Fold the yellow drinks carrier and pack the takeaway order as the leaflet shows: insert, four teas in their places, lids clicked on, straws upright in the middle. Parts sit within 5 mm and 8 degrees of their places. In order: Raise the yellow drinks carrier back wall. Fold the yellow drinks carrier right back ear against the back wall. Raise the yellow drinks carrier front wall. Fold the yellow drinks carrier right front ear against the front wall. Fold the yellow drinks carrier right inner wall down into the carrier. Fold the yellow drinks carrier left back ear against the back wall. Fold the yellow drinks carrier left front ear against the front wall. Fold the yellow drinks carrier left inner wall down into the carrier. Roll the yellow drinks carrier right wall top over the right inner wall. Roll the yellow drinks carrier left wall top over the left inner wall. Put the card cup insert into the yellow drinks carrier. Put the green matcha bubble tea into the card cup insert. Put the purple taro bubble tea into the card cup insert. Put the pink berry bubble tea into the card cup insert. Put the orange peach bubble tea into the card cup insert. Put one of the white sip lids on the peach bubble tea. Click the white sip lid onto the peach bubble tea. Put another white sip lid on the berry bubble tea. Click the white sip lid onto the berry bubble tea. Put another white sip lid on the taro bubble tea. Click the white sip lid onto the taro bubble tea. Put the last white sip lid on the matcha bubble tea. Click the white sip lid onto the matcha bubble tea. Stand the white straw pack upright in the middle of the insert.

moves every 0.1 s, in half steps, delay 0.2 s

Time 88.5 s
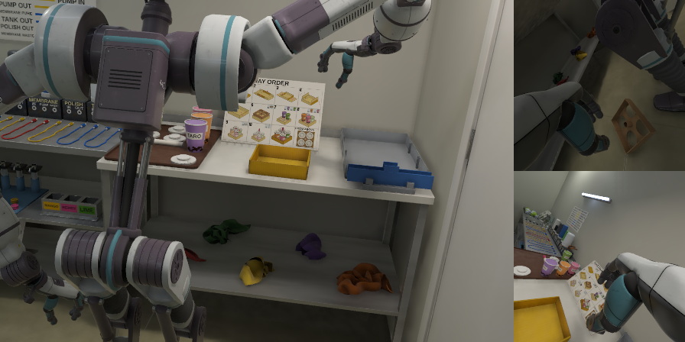C521 R568571686474591533444458572074t521511653i530605654m506605655e587480554 L357767591490599512417498444041t522473654i530411655m506412655e284613587

R499558502e506556499 L502556501e500554467
R500554500e504552498 L499554502e501550472
R501542498e501544498 L501544503e498544480
R500538500e499540497 L501540503e498540485
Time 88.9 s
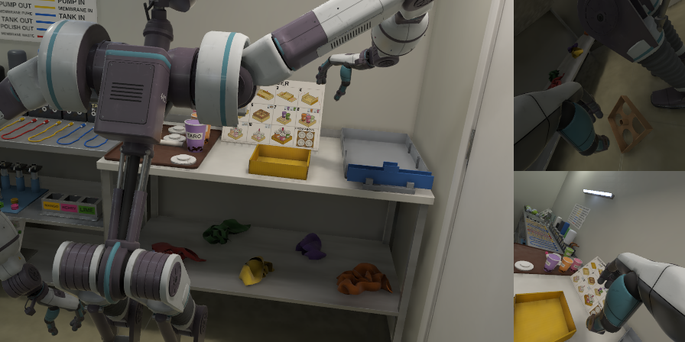C521 R567582687474591532444459572074t521511653i530605654m506605655e589491554 L357778591490599511418498444041t522473654i530411655m506412655e283623580

R499540502e501542498 L500542500e499542483
R500546500e503544499 L500544500e502544482
R500542500e501542498 L501542503e501542484
R500542500e500542500 L502542501e501542484
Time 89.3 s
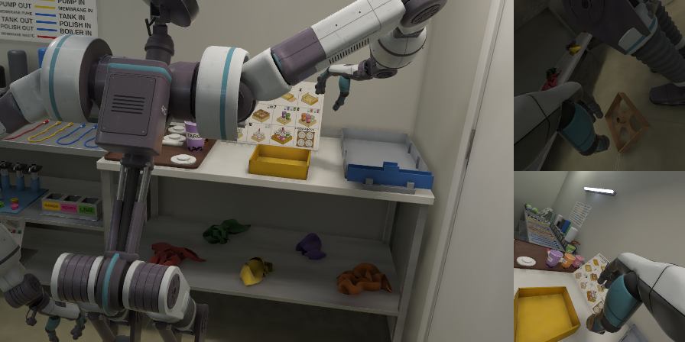C521 R567591686474591532444459572074t521511653i530605654m506605655e589500554 L357787591490599511418498443041t522473654i530411655m506412655e283632576

R500542500e500542500 L501544503e501544484
R500544500e500542500 L499544502e501544484
R500546500e501544498 L499546502e502544485
R500544500e501544498 L502544501e502544485
